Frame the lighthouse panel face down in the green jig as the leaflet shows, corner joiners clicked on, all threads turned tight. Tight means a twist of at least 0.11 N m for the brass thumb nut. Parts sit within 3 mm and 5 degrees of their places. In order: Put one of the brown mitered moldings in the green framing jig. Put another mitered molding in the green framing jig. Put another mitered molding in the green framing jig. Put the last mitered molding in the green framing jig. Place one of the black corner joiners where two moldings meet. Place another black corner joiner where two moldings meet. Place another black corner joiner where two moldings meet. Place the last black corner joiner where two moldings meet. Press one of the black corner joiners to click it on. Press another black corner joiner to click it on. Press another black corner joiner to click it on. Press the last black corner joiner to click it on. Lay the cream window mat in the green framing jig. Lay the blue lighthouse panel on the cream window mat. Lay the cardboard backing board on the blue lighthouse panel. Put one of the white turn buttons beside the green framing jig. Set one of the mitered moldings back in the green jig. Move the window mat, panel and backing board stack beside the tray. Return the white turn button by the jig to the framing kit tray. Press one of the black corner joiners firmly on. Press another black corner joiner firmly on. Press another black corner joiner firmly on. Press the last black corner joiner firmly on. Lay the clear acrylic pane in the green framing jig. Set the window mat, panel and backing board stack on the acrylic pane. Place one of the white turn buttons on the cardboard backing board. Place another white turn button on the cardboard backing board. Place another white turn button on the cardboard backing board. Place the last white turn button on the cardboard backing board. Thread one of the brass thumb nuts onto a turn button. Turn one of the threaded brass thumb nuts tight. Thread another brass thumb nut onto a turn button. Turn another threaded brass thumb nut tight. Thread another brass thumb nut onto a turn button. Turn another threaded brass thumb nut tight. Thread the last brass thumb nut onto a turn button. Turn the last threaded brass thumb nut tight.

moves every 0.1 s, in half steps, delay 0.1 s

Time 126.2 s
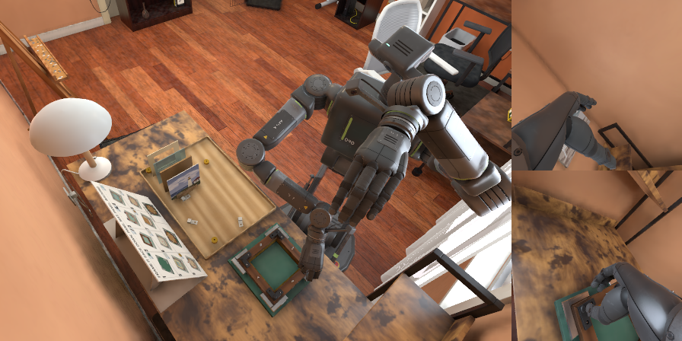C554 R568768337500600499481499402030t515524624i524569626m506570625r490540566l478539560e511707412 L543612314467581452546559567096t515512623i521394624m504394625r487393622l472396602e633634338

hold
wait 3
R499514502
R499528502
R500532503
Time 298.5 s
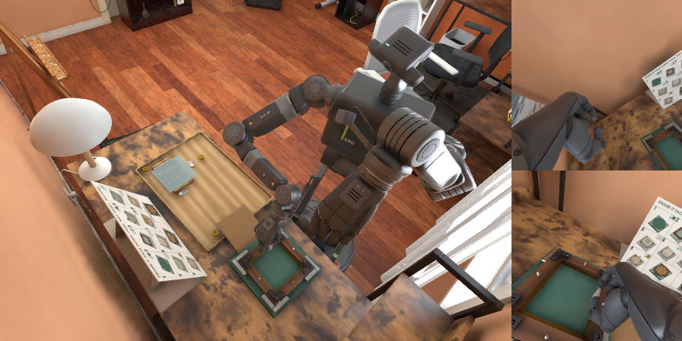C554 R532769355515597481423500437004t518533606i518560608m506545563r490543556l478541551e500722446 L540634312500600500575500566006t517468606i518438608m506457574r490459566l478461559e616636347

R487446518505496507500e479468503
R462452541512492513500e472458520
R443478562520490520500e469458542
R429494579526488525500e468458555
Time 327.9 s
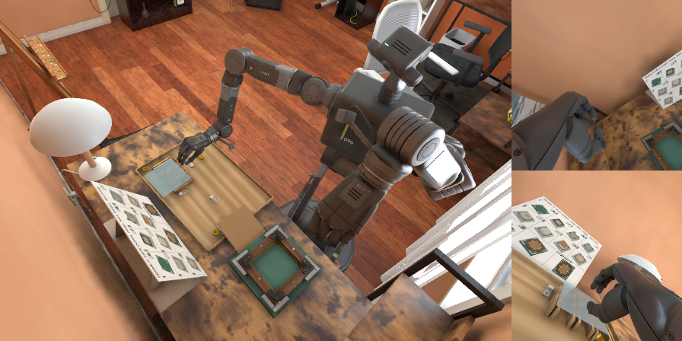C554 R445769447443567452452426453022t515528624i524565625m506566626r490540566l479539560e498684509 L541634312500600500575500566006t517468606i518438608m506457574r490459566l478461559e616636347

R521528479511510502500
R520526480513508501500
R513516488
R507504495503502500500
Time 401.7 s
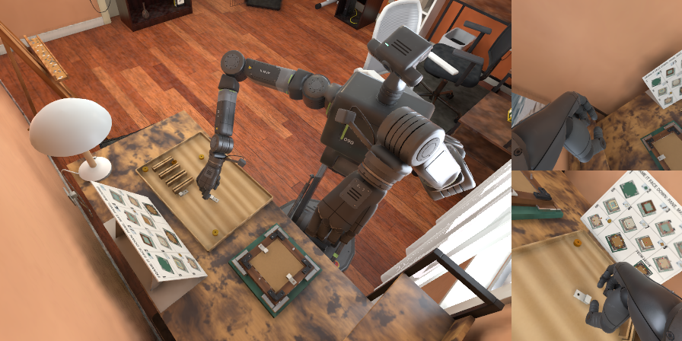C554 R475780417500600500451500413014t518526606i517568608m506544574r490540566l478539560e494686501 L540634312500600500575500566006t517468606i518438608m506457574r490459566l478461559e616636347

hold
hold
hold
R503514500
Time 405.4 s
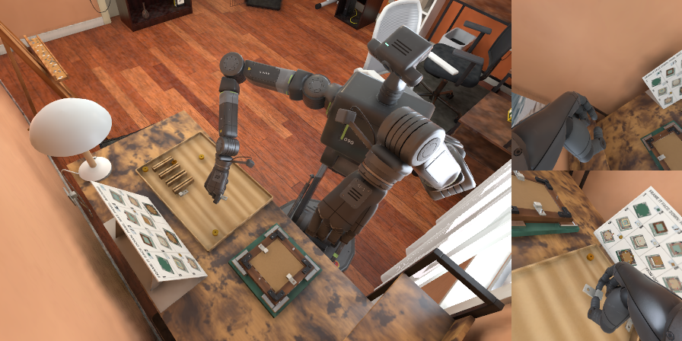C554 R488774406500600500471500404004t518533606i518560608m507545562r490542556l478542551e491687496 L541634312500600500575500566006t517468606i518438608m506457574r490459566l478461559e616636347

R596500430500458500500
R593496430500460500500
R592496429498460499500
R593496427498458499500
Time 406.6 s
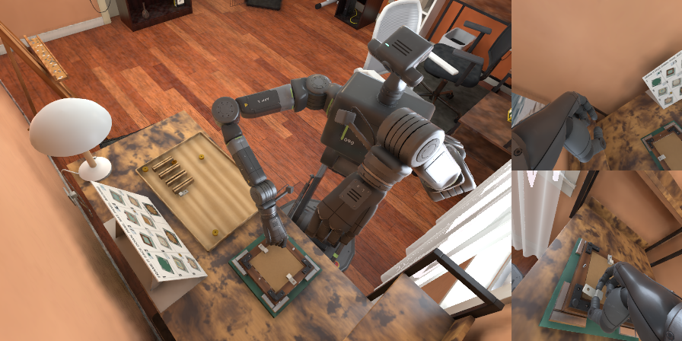C554 R543774362500600501554501416004t518533606i518560608m507545562r490543556l478542551e491694439 L540634312500600500575500566006t517468606i518438608m506457574r490459566l478461559e616636347

R553508461498478499500
R528510480499488502500
R512506492
hold
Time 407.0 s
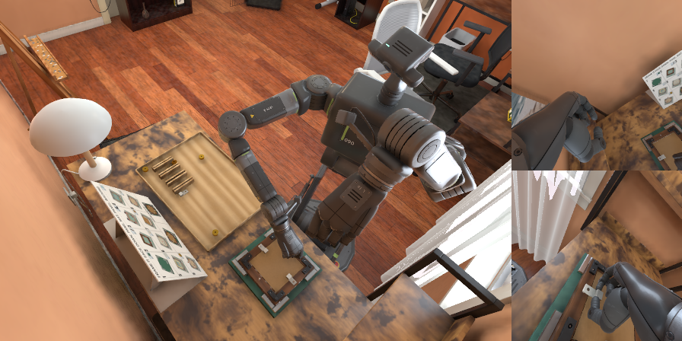C554 R552775355500600500566500425004t518533606i518560608m507545562r490543556l478542551e494694430 L541634312500600500575500566006t517468606i518438608m506457574r490459566l478461559e616636347

R502498501498500499500
hold
hold
R502500501500496500500
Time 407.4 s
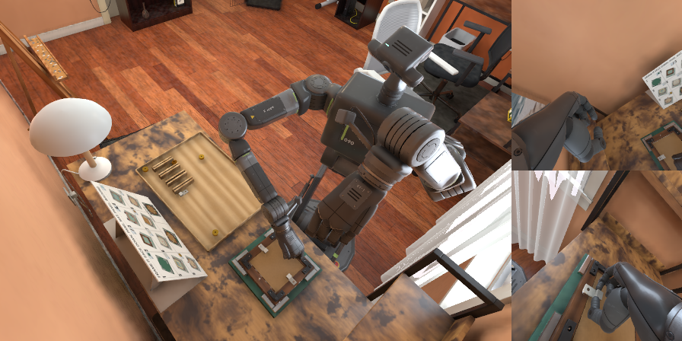C554 R552776355500600500566500425004t518533606i518560608m507545562r490543556l478542551e494695430 L540634312500600500575500566006t517468606i518438608m506457574r490459566l478461559e616636347

R499504502500494500500
R499508502499494502500
R502510501
hold
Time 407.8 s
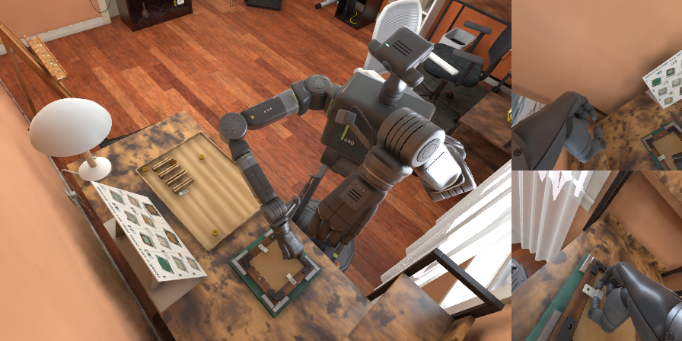C554 R551777355500600499568499427004t518533606i518560608m507545562r490543556l478542551e495695430 L541634312500600500575500566006t517468606i518438608m506457574r490459566l478461559e616636347

hold
R502498501
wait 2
R502502501
R502508501t500504498i502492496
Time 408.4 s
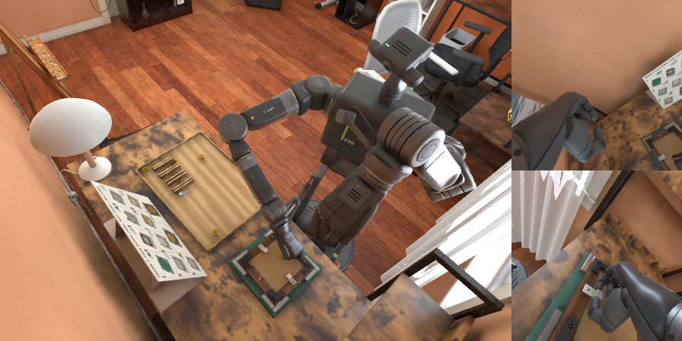C554 R551778355500600499568500427004t518533606i518560608m507545562r490543556l478542551e495696430 L540634312500600500575500566006t517468606i518438608m506457574r490459566l478461559e616636347

R503510500
R503510500
hold
hold
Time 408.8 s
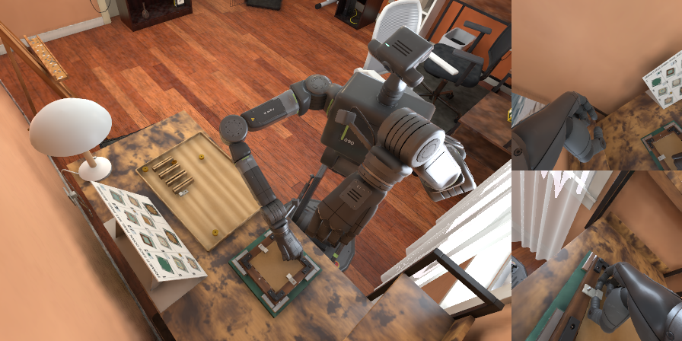C554 R551780355500600499568500427004t518533606i519559608m507545562r490543556l478542551e495697429 L540634312500600500575500566006t517468606i518438608m506457574r490459566l478461559e616636347

hold
R502498501500506500500
R500498503500510500500
hold
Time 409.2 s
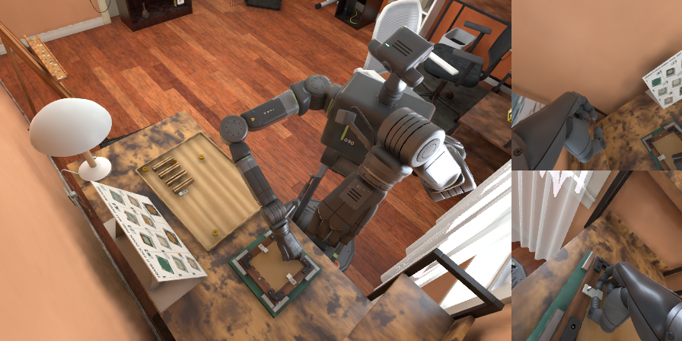C554 R551780355500600499566500425004t518533606i519559608m507545562r490543556l478542551e495697430 L540634312500600500575500566006t517468606i518438608m506457574r490459566l478461559e616636347

hold
hold
Rt499502499i500496498
Rt500500501i500499500
Rt500499500i500501500
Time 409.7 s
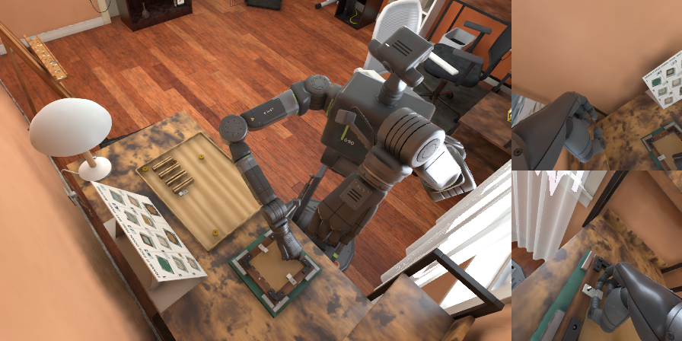C554 R551780355500600499565500424004t518533606i519560608m507545562r490543556l478542551e495697430 L540634312500600500575500566006t517468606i518438608m506457574r490459566l478461559e616636347

Rt500498500i500502500
Rt500497501i500502500
R503498500500502500500t500496501i500503500
Rt500496500i499505500m500499504r500499504l500499503
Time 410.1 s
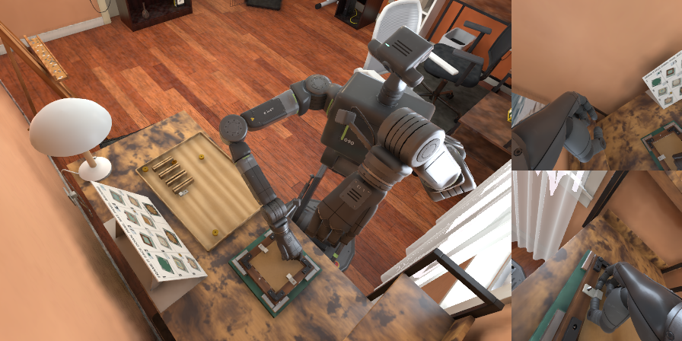C554 R551780355500600499565500424009t518530607i519562608m507545562r490543556l478542551e495697430 L540634312500600500575500566006t517468606i518438608m506457574r490459566l478461559e616636347

Rt500498499i499504499m500498507
Rm500498508r500497504l501498506
Rm500500506r500499505l500499503
Rm500501504r500499505l500500503
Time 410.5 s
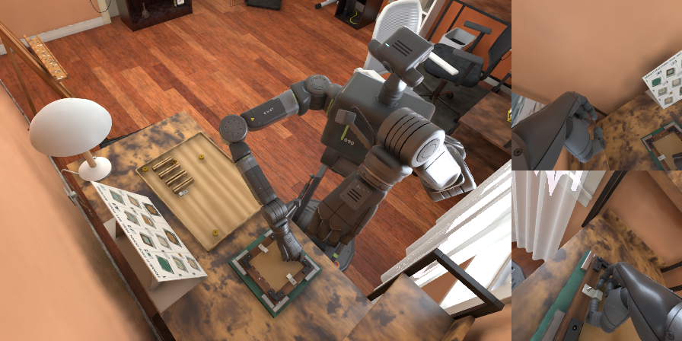C554 R551780355500600499565500424012t518527607i518566608m507543569r490541560l478540555e495698430 L540634312500600500575500566006t517468606i518438608m506457574r490459566l478461559e616636347

Rm500501503r500501503l500500502
Rr500500502
hold
Rl501500501
R502492501r500500501
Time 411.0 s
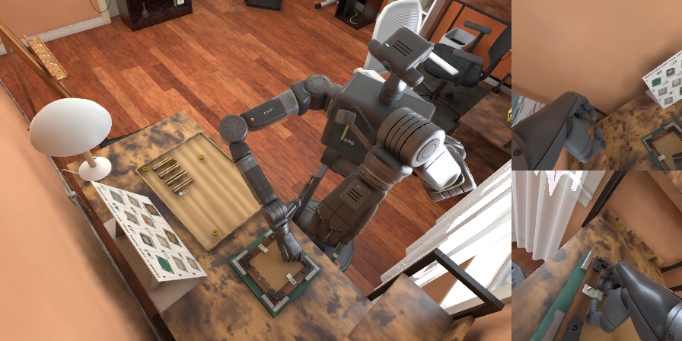C554 R551780355500600499565500424013t518527607i518566608m507544574r490540565l478540558e495698430 L540634312500600500575500566006t517468606i518438608m506457574r490459566l478461559e616636347

R500462503
R492430506500504500500t500501500l500499501e483456517
R463430524500514500500e472454544
R433454543500528500500e465468576
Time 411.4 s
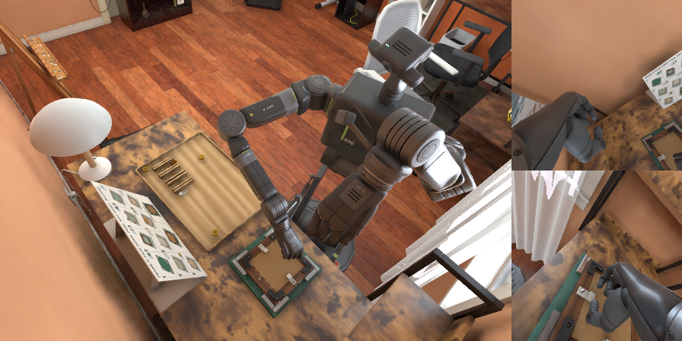C554 R548770356500600499562499421012t518528607i518566608m507544574r490540566l479539560e492691434 L541634312500600500575500566006t517468606i518438608m506457574r490459566l478461559e616636347

R409480556501536498500e467484596
R403492559501538498500e473490601
R401498559502540501500e481494598
R403498559502540501500
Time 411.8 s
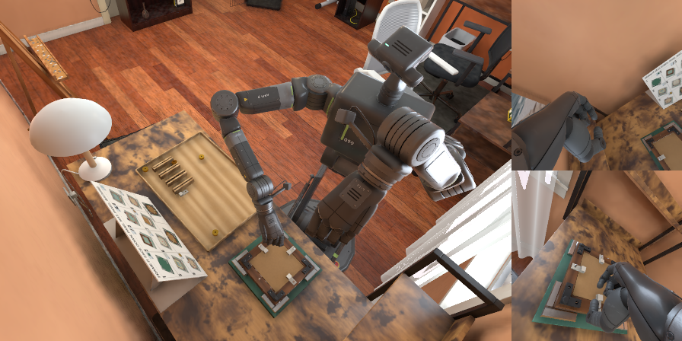C554 R529768368500600499539499408012t518528607i518566608m507544574r490540566l478539560e486689454 L540634312500600500575500566006t517468606i518438608m506457574r490459566l478461559e615636347

R402498558502540501500
R403498559500540500500
R402498558500540500500
R402498558500540500500
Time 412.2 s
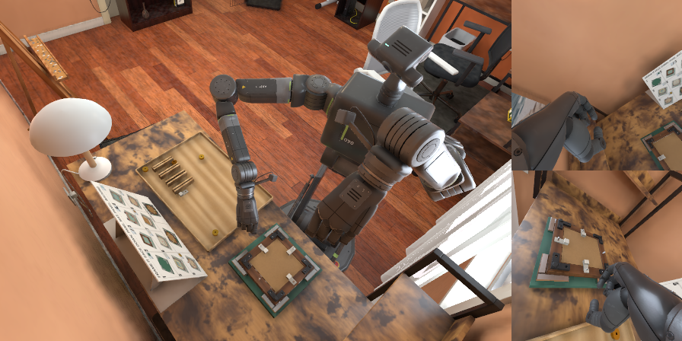C554 R509767380500600499512499401012t518528607i518566608m507544574r490540566l478539560e486688473 L540634312500600500575500566006t517468606i518438608m506457574r490459566l478461559e616636347

R402498558502540501500
R402498558502540501500
R402498558500538500500e512484556
R402498558500538500500
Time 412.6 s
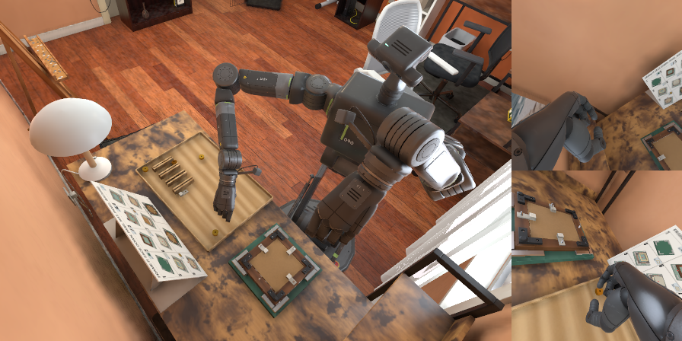C554 R491768390500600500487500401012t518528607i518566608m507544574r490540566l478539560e488687484 L540634312500600500575500566006t517468606i518438608m506457574r490459566l478461559e616636347

R402496558500540500500
R401498559502542501500
R401498559502540501500
R401498559502540501500
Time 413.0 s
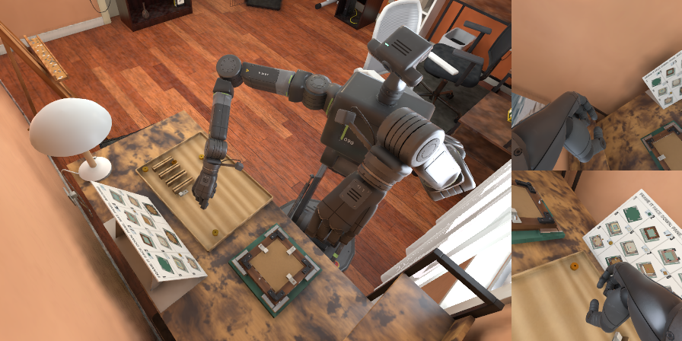C554 R468768404500600500457500410012t518528607i518566608m507544574r490540566l478539560e491684495 L540634312500600500575500566006t517468606i518438608m506457574r490459566l478461559e616636347

R403496559500540500500
R405498558500540500500
R407512555500538500500
R417528550502534501500
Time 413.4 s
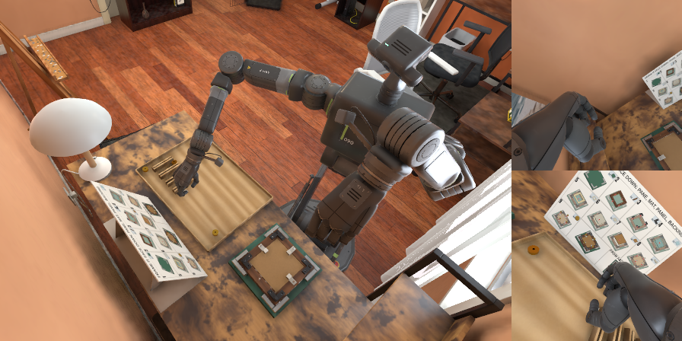C554 R451768414501600500437500423012t518528607i518566608m507544574r490540566l478539560e492684498 L540634312500600500575500566006t517468606i518438608m506457574r490459566l478461559e616636347

R448550532500522503500
R481560513
R502544501
R503516500
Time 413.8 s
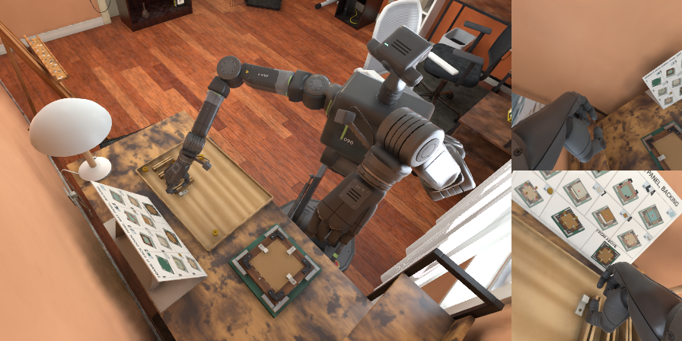C554 R442779419500600500427500431012t518528607i518566608m507544574r490540566l478539560e491687494 L540634312500600500575500566006t517468606i518438608m506457574r490459566l478461559e616636347

R503498500500500500500
R503496500
hold
hold
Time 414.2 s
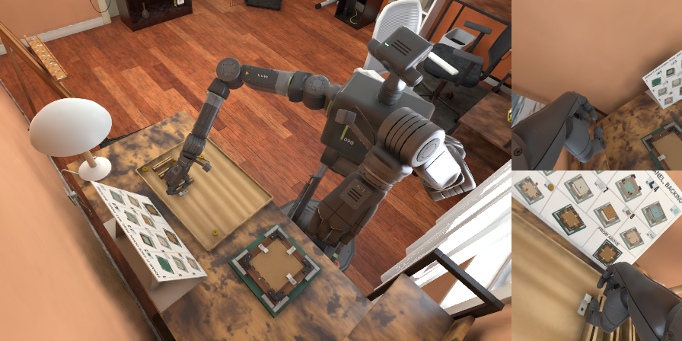C554 R442779419500600500427500431012t518528607i518566608m507544574r490540566l478539560e491688494 L541634312500600500575500566006t517468606i518438608m506457574r490459566l478461559e616636347

R503514500e495500488
R503528500500498500500
R502534501
R503532500
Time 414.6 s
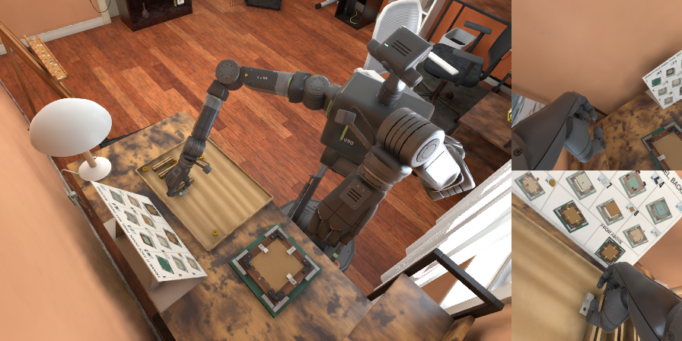C554 R442783419500600500428500431012t518528607i518566608m507544574r490540566l478539560e490688492 L540634312500600500575500566006t517468606i518438608m506457574r490459566l478461559e616636347

R503524503
R503514500
R503506500
hold
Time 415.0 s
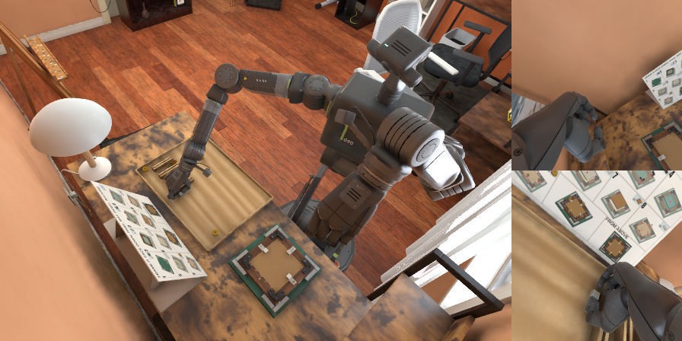C554 R442788419501600500428500431012t518528607i518566608m507544574r490540566l478539560e489690489 L540634312500600500575500566006t517468606i518438608m506457574r490459566l478461559e616636347

hold
Rt500502500i500497500
Rt500505500i500495500
hold
Ri501495500
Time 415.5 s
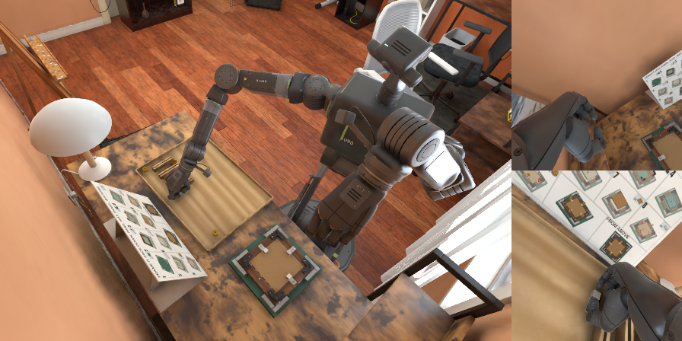C554 R442788419500600500428500431009t518530607i518564608m507544574r490540566l478539560e489690489 L540634312500600500575500566006t517468606i518438608m506457574r490459566l478461559e616636347

Ri501495500
Rt500501500i501495500
Rt500499499i500500499
Rt500502498i500498498m500500499r500500498l500500498
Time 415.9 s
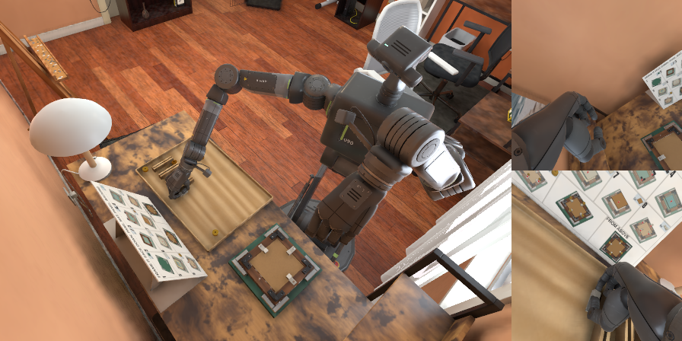C554 R442788419500600500428500431004t518532607i519558608m507544574r490540566l478539560e489690489 L540634312500600500575500566006t517468606i518438608m506457574r490459566l478461559e616636347

Rt500503498i500497498m500500497r500500497l501500497
Rr500500497
Rt500504499i501495499m500500497r500500497l501501497
Rm500500497r500500497
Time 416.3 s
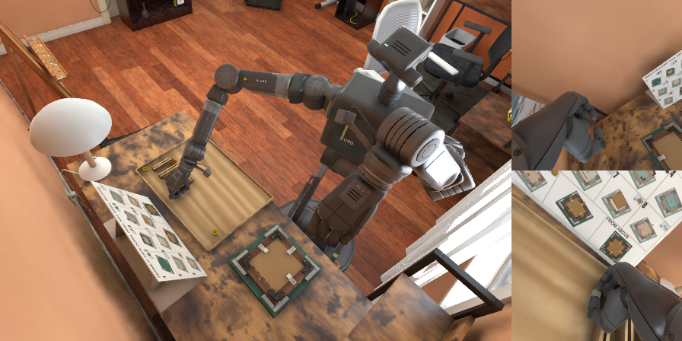C554 R442788419500600500428500431003t518533606i518559607m507544571r490540564l479539557e489690489 L540634312500600500575500566006t517468606i518438608m506457574r490459566l478461559e616636347

Ri501495498m500500497r500500497l500500498
Rm500500497r500500497l500500498
R507496492
R511496478m500500497r500501497l500501498
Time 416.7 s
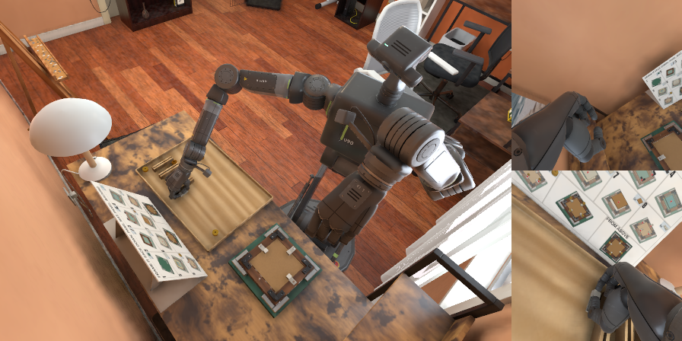C554 R442788419500600500428500431003t518533606i519558608m507544567r490540560l479540554e489690489 L540634312500600500575500566006t517468606i518438608m506457574r490459566l478461559e616636347

R516498466
R517498462m500500497l500501498
R519496460m500501498r499501499
R519496460
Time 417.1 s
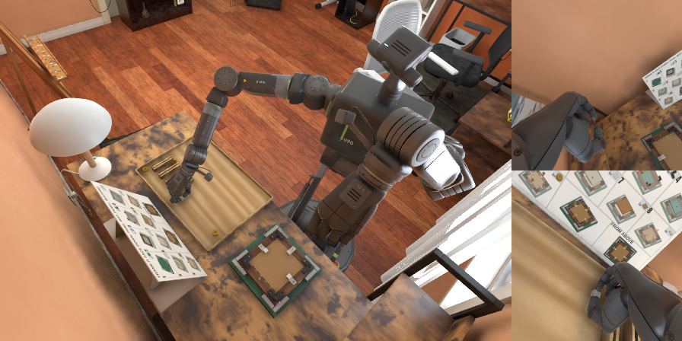C554 R444788413500600500428500431003t518533606i519558608m507544564r490541557l478541552e489692485 L540634312500600500575500566006t517468606i518438608m506457574r490459566l478461559e616636347

R515498471
Rm500500499r500501499l500501500
hold
R503496500
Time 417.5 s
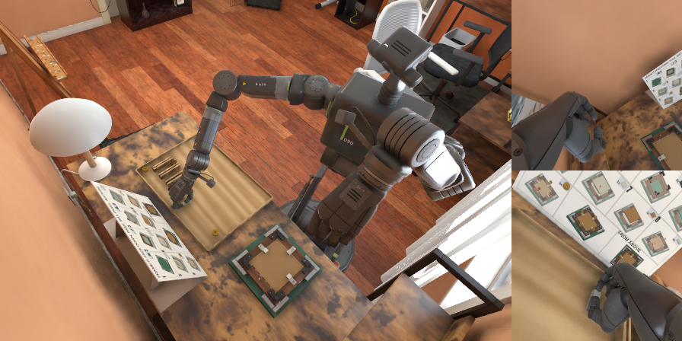C554 R446788408500600500428500431003t518533606i519558608m507545563r490542556l478542551e488693483 L540634312500600500575500566006t517468606i518438608m506457574r490459566l478461559e616636347

hold
Rt500503499i500496498
Rt500501499i500499499
Rt500499500i500501500
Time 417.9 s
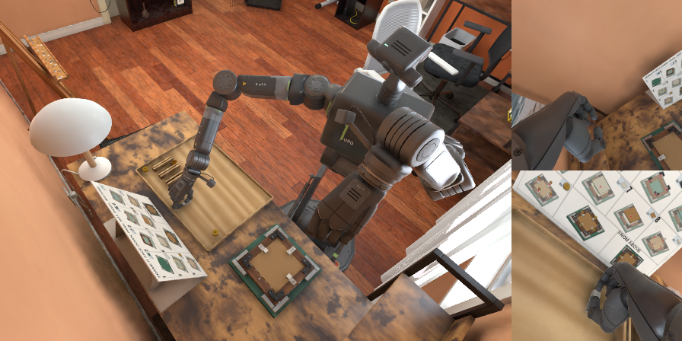C554 R446788408500600500428500431003t518533606i518558608m507545562r490542556l478542551e488693483 L540634312500600500575500566006t517468606i518438608m506457574r490459566l478461559e616636347

Rt500498500i500501500
Rt500497500i500502500
Rt500497500i500502500
Rt500495501i500506500m500500502r500499501l500499501
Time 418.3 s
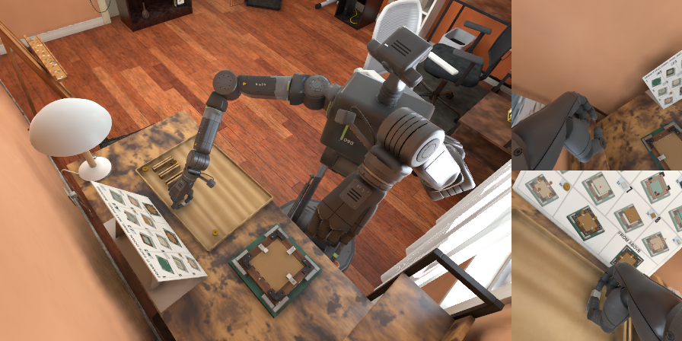C554 R446788408500600500428500431007t518531606i518560608m507545562r490542556l478542551e488693483 L540634312500600500575500566006t517468606i518438608m506457574r490459566l478461559e616636347

Rt500498500m500499506r500497503l500500503
Ri499504500m500498507r500499506l500499504
Rm500499507r500499505l501497504
Rm499500506l501498504
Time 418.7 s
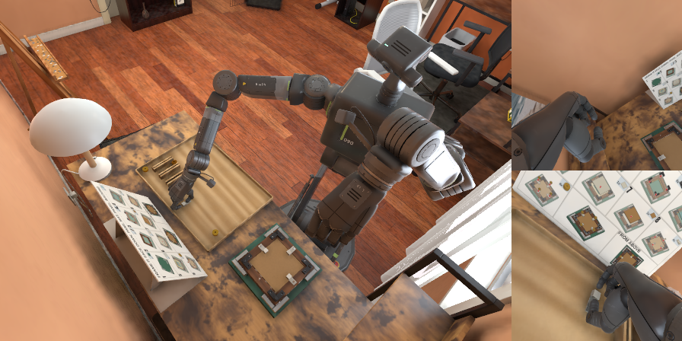C554 R446788408500600500428500431012t518528606i518566608m507543569r490540561l478541555e488693483 L540634312500600500575500566006t517468606i518438608m506457574r490459566l478461559e616636347

Rr500500502l501499503
Rr500500502
Rr500500502l500500502
Rr500500502
Rr500500502
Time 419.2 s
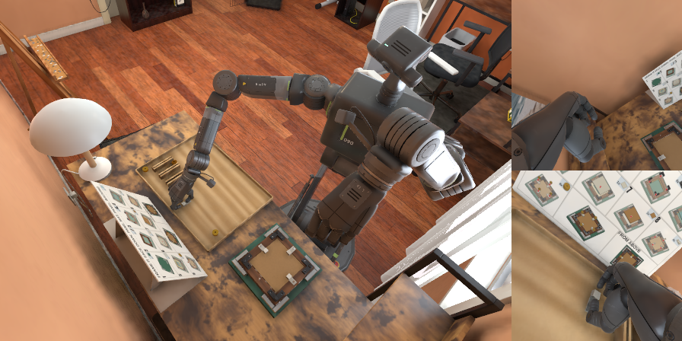C554 R446788408500600500428500431012t518528606i517567608m506543574r490540565l478539559e488693483 L540634312500600500575500566006t517468606i518438608m506457574r490459566l478461559e616636347

R503482500500502500500
R503452500500506500500
R504442501500516500500t499498500i500501499
R503464503500528500500
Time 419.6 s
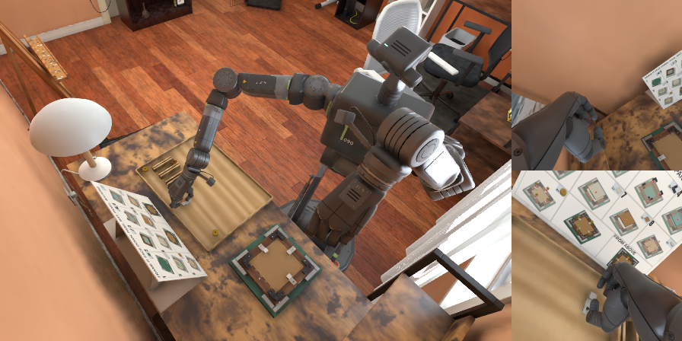C554 R446782408500600500424500435012t518528606i517567608m506543574r490540566l478539559e489691486 L540634312500600500575500566006t517468606i518438608m506457574r490459566l478461559e616636347

R504488501500536500500
R503498500500540500500
R503498500502540501500
R503496500502540501500e496504478
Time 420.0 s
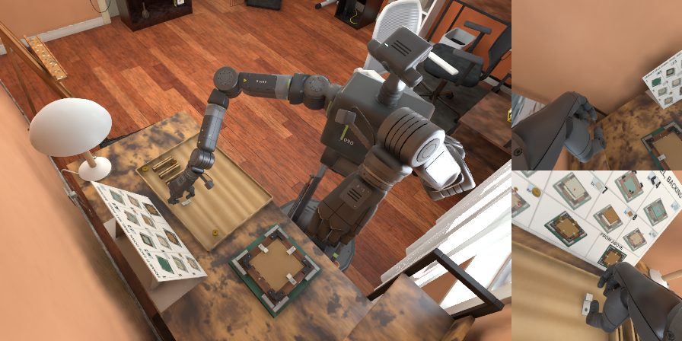C554 R446780408500600500410500457014t517526606i517568607m506543574r490540566l478539559e488692484 L540634312500600500575500566006t517468606i518438608m506457574r490459566l478461559e615636347

R504496501500540500500
R504496501500540500500
R504498501500540500500
R504498501500540500500
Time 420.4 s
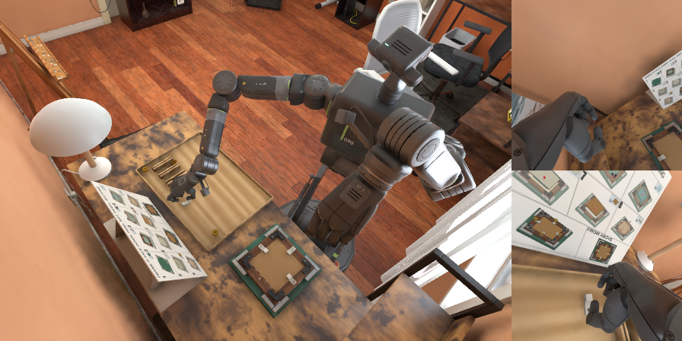C554 R447780408500600500402500480014t517526606i517568607m506543574r490540566l478539559e488693481 L540634312500600500575500566006t517468606i518438608m506457574r490459566l478461559e616636347

R504498501500540500500
R504498501502540501500
R504498501502538501500
R504498501500540500500
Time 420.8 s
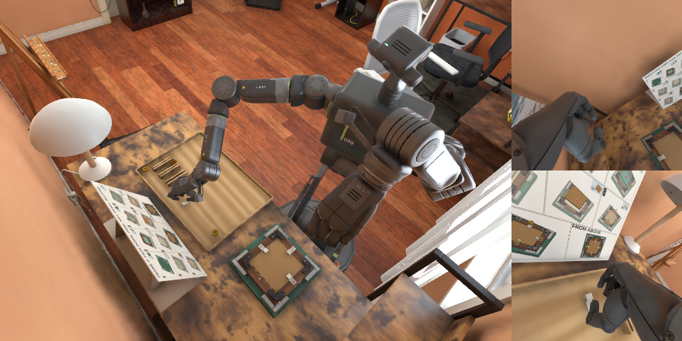C554 R447780408500600500401500511014t517526606i517568607m506543574r490540566l478539559e487696475 L540634312500600500575500566006t517468606i518438608m506457574r490459566l478461559e616636347

R504496501500540500500e498504466
R504498501501540498500
R503496500501538498500
R503498500500538500500
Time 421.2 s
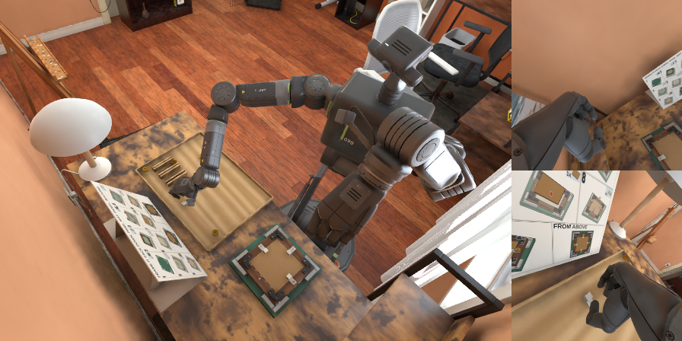C554 R448780408500600500408500538014t517526606i517568607m506543574r490540566l478539559e487697468 L540634312500600500575500566006t517468606i518438608m506457574r490459566l478461559e616636347

R503496503502538501500
R504498501500540500500
R504498501500538500500
R503498503500534500500
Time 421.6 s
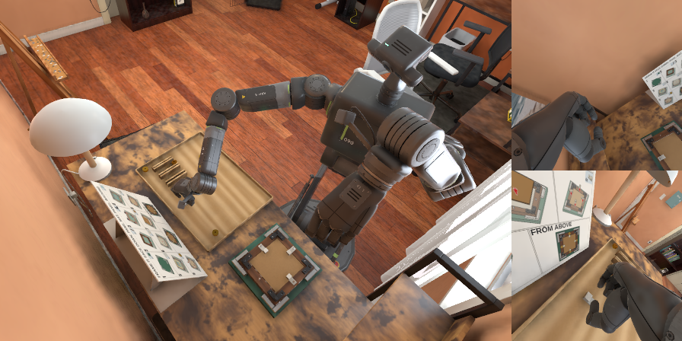C554 R448780408500600499419500559014t517526606i517568607m506543574r490540566l478539559e487699464 L540634312500600500575500566006t517468606i518438608m506457574r490459566l478461559e616636347

R503496500500524500500
hold
hold
hold
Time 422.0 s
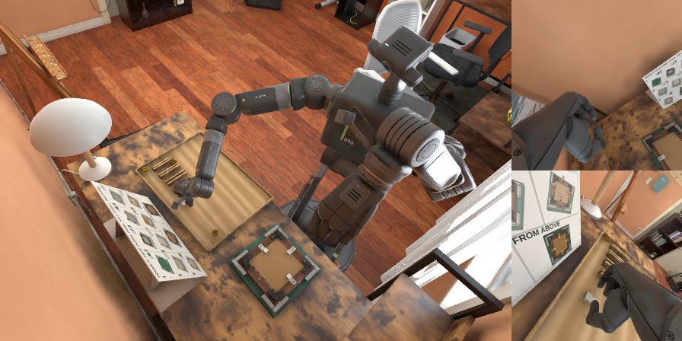C554 R448780408500600500428500570014t517526606i517568607m506543574r490540566l478539559e488700460 L540634312500600500575500566006t517468606i518438608m506457574r490459566l478461559e616636347

R502512501500504500500
R503530503500506500500
R503536503
R502532501
R502522501e502506489
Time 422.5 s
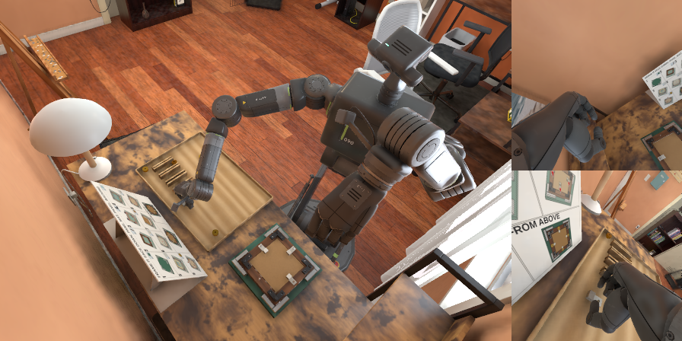C554 R448786409500600500430500571014t517526606i517568607m506543574r490540566l478539559e489704458 L540634312500600500575500566006t517468606i518438608m506457574r490459566l478461559e616636347

R504516501
hold
R503500500
hold
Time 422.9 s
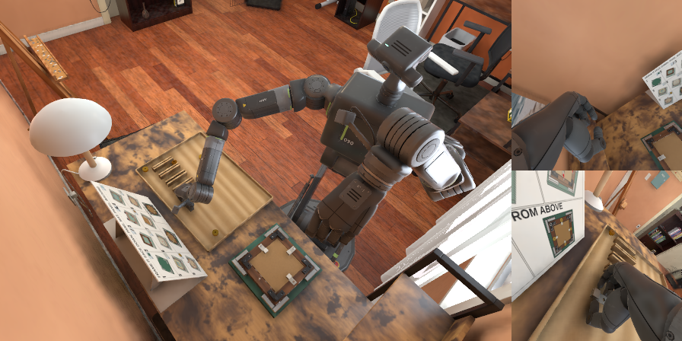C554 R448789409500600500430500571014t517526606i517568607m506543574r490540566l478539559e489704457 L540634312500600500575500566006t517468606i518438608m506457574r490459566l478461559e616636347

Rt501505500i501496501
hold
Ri500496501
Rt500502500i500495500
Ri500495500
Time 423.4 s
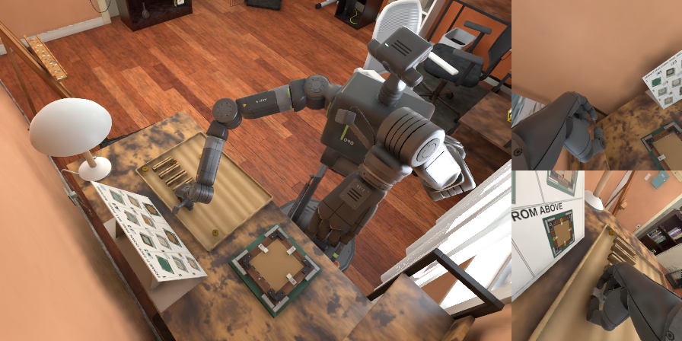C554 R448789409500600500430500571007t518531606i518564608m506543574r490540566l478539559e489704457 L540634312500600500575500566006t517468606i518438608m506457574r490459566l478461559e616636347

Rt500502500i501495500
Rt500501500i500499500
Rt500501499i500498499r500500499
Rt500503498i500496498m500500497r500500497l501500498
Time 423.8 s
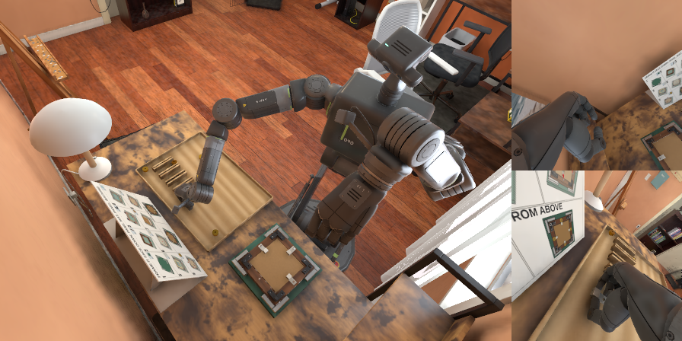C554 R448789409500600500430500571005t518532607i518560608m506543574r490540566l478539559e489704457 L540634312500600500575500566006t517468606i518438608m506457574r490459566l478461559e616636347

Rt501504497i501495497
Ri501495498m501500497r500500497l501501497
Rt500505498i501494498m501500497r500500497
Rm500500497r500500497l501500498
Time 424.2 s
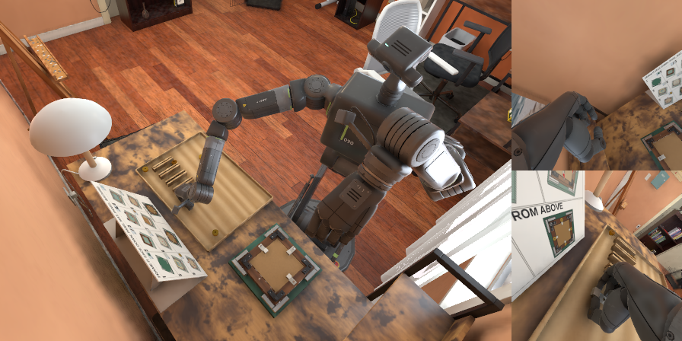C554 R448789409500600500430500571004t518533606i518560607m506543571r490540563l479539557e489704457 L540634312500600500575500566006t517468606i518438608m506457574r490459566l478461559e616636347

Rm500500497r500500497l500500498
Rm500500497l500500498
R503494500m500500497r500501497l500500498
R503468500
